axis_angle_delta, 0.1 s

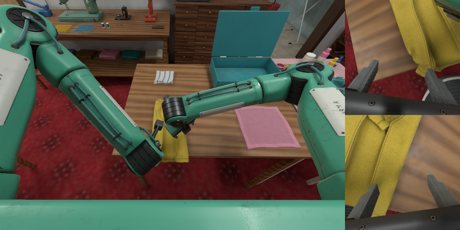R 481 -49 84, 28 -21 -94, 53 -78 34, 82. L 390 97 101, 54 12 -83, -43 -81 -40, 79. Base. Head 0 52. Camera 131 0 632, 62 0 -79, 0 -100 0

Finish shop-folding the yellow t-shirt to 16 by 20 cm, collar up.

right position: -1.4 -1.0 0.0; rotation: -0.15 -0.67 0.73 9.6; gripper: 7.9
left position: 0.1 0.8 -0.8; rotation: 0.35 -0.63 -0.70 8.6
base: 0.0 0.0 0.0
